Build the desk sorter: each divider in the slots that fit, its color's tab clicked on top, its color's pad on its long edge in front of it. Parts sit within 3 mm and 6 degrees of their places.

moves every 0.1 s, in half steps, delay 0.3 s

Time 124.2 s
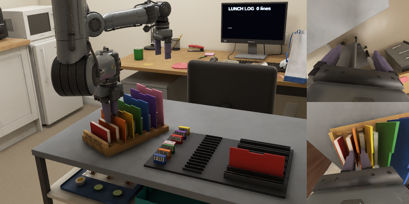C521 R457622524500600500576500565020e452554436 L508594641500600500459500591094e435545588

R510460488
R525466469500498500500
R542478450500494500500
R555488432500492500500
R565492422500490500500
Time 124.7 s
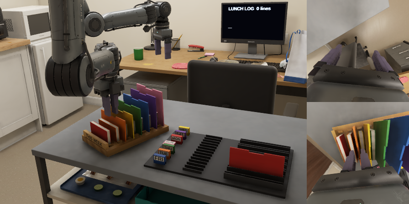C521 R458615523500600500576500565020e449553434 L508594641500600500459500591094e435545588

R569494421500488498500
R573498425498488498500
R583498435498490500500
R590498443500490500500
R594500452500488498500
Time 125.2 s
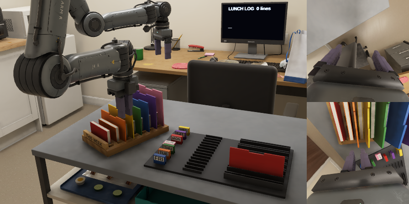C521 R473611505500600501571500571020e436549424 L508594641500600500459500591094e435545588

R598500454498488498500
R600500454498490500500
R598500456500490500500
R596500456500488500500
R598498456500488498500
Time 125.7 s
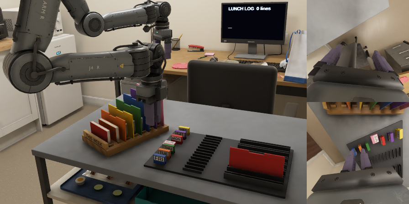C521 R497611489500600500563500578020e425550438 L508594641500600500459500591094e435545588

R598500456500490498500
R598502454498488500500
R598502454498488500500
R598502454500490498500
R592506455500490498500
